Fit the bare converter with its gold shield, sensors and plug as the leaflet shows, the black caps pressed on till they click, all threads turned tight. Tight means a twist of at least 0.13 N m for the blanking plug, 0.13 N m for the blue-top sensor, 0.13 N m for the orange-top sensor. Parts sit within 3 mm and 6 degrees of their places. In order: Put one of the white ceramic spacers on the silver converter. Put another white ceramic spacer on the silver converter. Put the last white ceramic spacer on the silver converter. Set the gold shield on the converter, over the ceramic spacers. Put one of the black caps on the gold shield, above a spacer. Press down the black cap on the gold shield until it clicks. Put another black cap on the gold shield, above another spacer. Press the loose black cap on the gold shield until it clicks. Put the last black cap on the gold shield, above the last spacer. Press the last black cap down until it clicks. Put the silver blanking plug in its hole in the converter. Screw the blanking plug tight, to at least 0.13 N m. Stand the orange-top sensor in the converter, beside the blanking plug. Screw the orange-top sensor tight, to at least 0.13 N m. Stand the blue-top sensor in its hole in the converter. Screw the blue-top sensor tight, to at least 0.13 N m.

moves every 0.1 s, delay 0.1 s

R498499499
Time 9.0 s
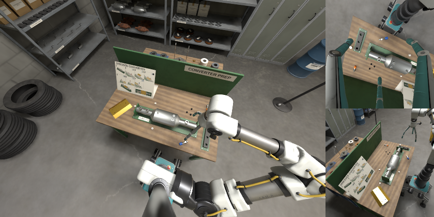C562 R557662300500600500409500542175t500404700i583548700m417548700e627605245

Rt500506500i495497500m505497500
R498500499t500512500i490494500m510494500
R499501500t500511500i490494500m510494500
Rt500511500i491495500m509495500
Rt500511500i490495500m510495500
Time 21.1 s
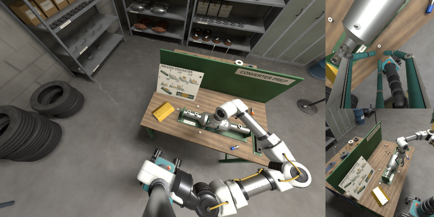C562 R590709318500600499493499400026t500481700i517510700m483510700e640640245

R498545499501477500500e502517499
R498541499501479500500
R498534499500484500500
R499528499500489500500
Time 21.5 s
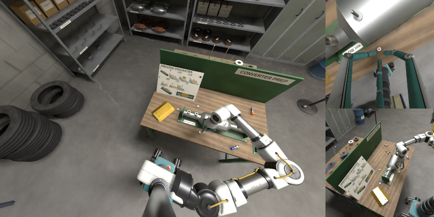C562 R590724318500600500519500402026t500481700i517510700m483510700e641646246

R499521500500494500500
R499516500
R498511500
R498507499
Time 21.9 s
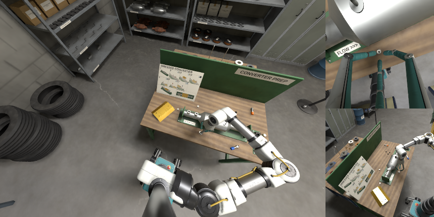C562 R590733318500600500529500404026t500481700i517510700m483510700e641649246

R499504499
R499502499
R499501500
hold
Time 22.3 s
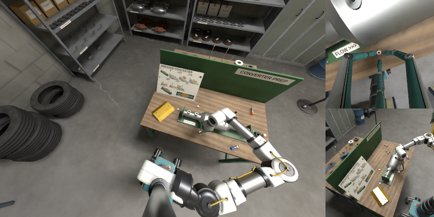C562 R590735318500600500529500404026t500481700i517510700m483510700e641650246

hold
hold
R497509500
R495519500
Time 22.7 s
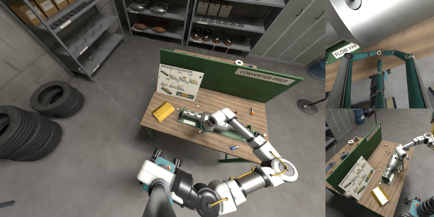C562 R590736318500600500529500404026t500481700i517510700m483510700e641651247

R496525500
R497523500
R498517500
R498512499
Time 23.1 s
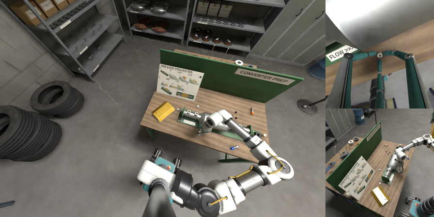C562 R589743318500600499529500404026t500481700i517510700m483510700e640654248

hold
hold
hold
Rt500503500i498499500m502499500
Rt500505500i496497500m504497500
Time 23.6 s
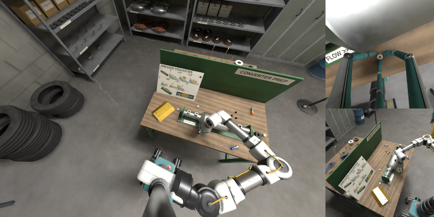C562 R589746318500600500529500404026t500481700i517510699m483510700e640655248

Rt500505500m504497500
Rt500505500i496498500m504497500
Rt500505500i496498500m504498500
Rt500501500i495498500m501500500
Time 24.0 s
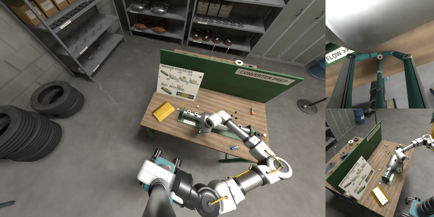C562 R589746318500600500529500404015t500487700i513507700m487507700e640655248

R499500500t500503498i496497498m505497498
Rt500507497i491495496m511494496
Rt500512496i487492494m516491494
Rm515492494
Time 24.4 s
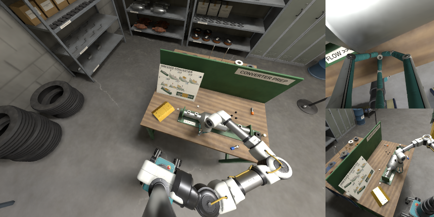C562 R589746318500600500529500404013t500488699i511506699m488507699e640655248

Rt500510497m514492494
Ri487493495
hold
hold
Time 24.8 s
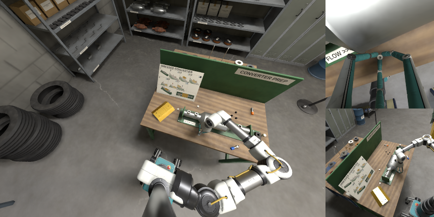C562 R589746318500600500529500404012t500489699i511506699m488507699e640655248

R499485499500499500500
R500471500500498500500
R502453500501495500500e502479491
R507444501500491500500
R521444504500488500500
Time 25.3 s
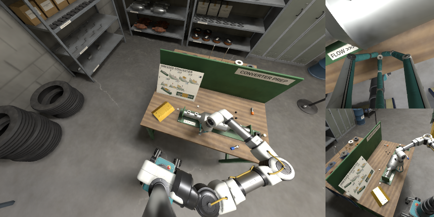C562 R590739318500600500531500405012t500489699i511506699m488507699e641652247

R537450507500487500500
R550457510500487500500
R556460511500487500500
R559462511500487499500
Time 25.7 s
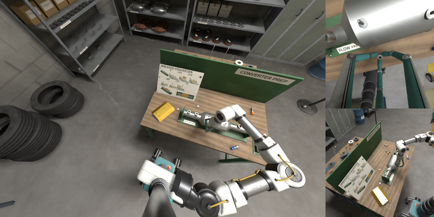C562 R600722320499600500544500410012t500489699i511506699m488507699e642646242

R559463512500487499500i486494495m514491494
R557464511500487499500
R553466510500488499500
R544472508500490500500
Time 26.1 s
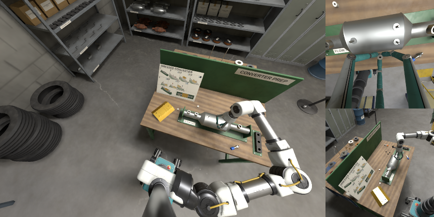C562 R619710324500600500557500417012t500489699i511507699m488506699e642643239

R534479506500492499500
R523488504500495499500e499495501
R515496503500496499500e500496501
R508501501
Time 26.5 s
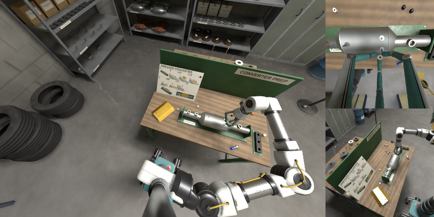C562 R632703327499600500564500424012t500489699i511507699m488506699e642641239

R503504500
R500503500
hold
hold
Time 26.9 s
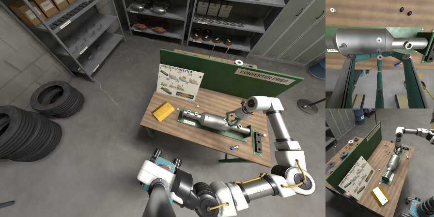C562 R635704327500600500566500425012t500489699i511507699m488506699e641641239

R499500500
hold
hold
hold
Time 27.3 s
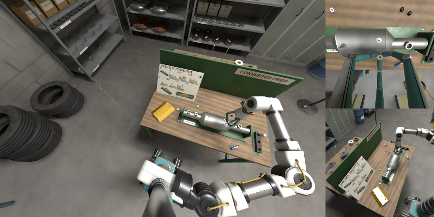C562 R635704327500600500566500425012t500489699i511507699m488506699e641641239

hold
hold
hold
R497498499
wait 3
R499499500
hold
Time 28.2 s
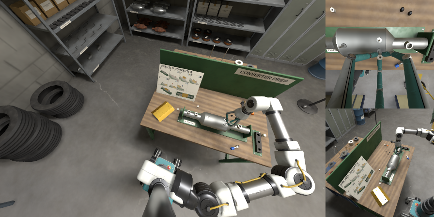C562 R634704327500600500566500425012t500489699i511507699m488506699e641641239

R499500500
R497505500499500500500
R496512501498500500500
R496517501497500500500
R497519501
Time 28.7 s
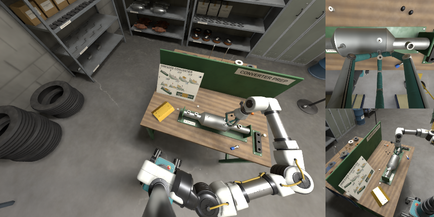C562 R634707327500600499566499425012t500489699i511507699m488506699e641641240

R498518500
R498516500
R498512499
R498509499t499507498i491495497m511494496
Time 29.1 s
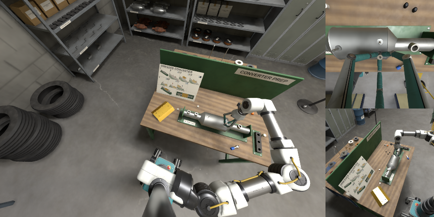C562 R634713327500600497566498425012t500489699i511507699m488506699e641644241

Rt500502499i497498499m504498499
Rt500499500i501500500m499500500
R499499500t500499500i501501500m499500500
R499499500t500498500i501501500m499501500
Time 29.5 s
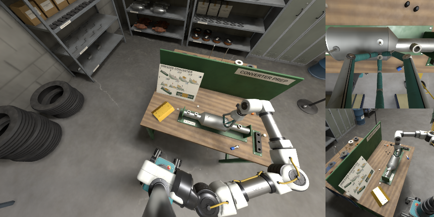C562 R634715327500600497566498425015t500487699i512507699m487507700e641645241

Rt500498500i502501500m498501500
Rt500495500i504502500m496502500
Rt500495500m497502500
hold
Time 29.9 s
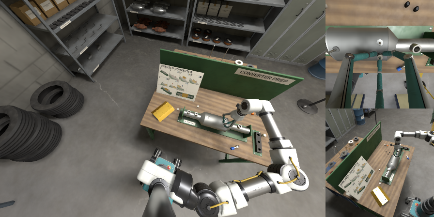C562 R634715327500600497566498425023t500483699i515509699m483509700e641645241

Ri501501500
Rt500499500
Ri501500500
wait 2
R497486502
R494476507
R484474521
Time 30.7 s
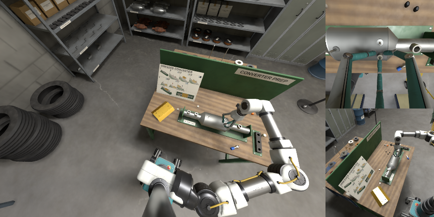C562 R634714328500600497566498425027t500480699i517510699m483510700e641644241

R474480535501500500500
R466489546
R461494552
R459496555e474496553
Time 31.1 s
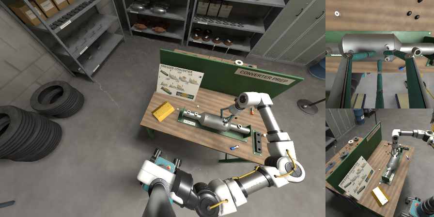C562 R627707337500600498566498425027t500480699i517510699m483510700e638641251

R459497556e470495553
R459498556501500499500
R460500555
R460506554502500499500
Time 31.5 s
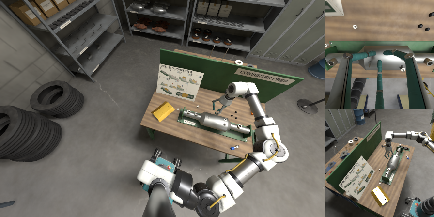C562 R615707355500600498566498425027t500480699i517510699m483510700e629640269

R462515551
R465528546502500500500
R470540540
R475546534
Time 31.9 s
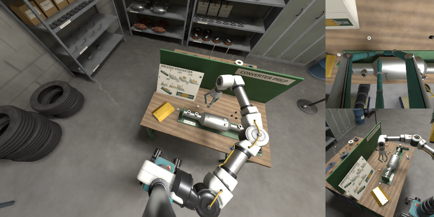C562 R603711373500600498566499425027t500480699i517510699m483510700e616642285

R479548527
R484541519
R489533512
R494523507
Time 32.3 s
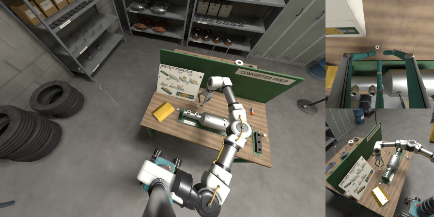C562 R597726382500600499566499425027t500480699i517510699m483510700e607650294

R496517503
R498510501
R498507499501500500500
R499504499
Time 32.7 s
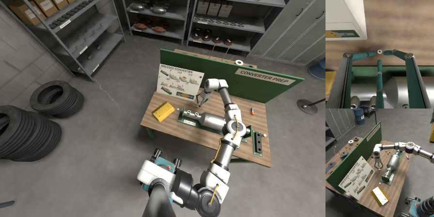C562 R595733385500600499566500425027t500480699i517510699m483510700e605654296

R499502499
hold
R498500499
hold
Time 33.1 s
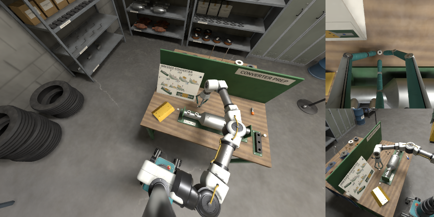C562 R595735385500600500566500425027t500480699i517510699m483510700e605655296

R499499499
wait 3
R498509499
R498518499
R499524499
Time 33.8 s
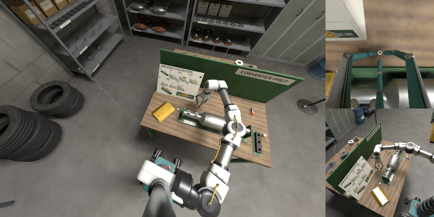C562 R595735385500600500566500425027t500480699i517510699m483510700e605655296

R499522499
R499517498
R499511499
R499506499
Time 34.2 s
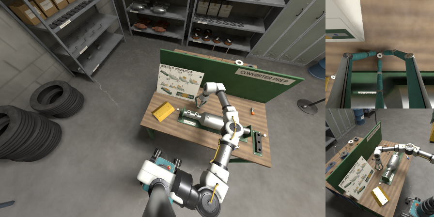C562 R595743384500600500566500425027t500480699i517510699m483510700e605659296

hold
hold
Rt500502500i498499500m503499500
Rt500504500i496498500m505497500
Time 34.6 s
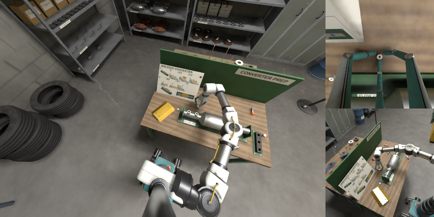C562 R595745384500600500566500425027t500480699i517510699m483510700e605660296

Ri496498500m505497500
Rt500504500i496498500m505497500
Rt500504500i496498500m505497500
Rt500504500i496498500m505497500
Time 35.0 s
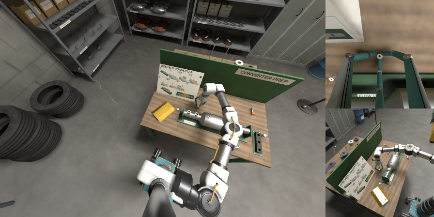C562 R595745384500600500566500425016t500485699i513507699m488507700e605660296

Rt500502499i497498498m504498498
Rt500505498i492495497m509495496
Rt500510496i487492494m514492493
Ri486492494
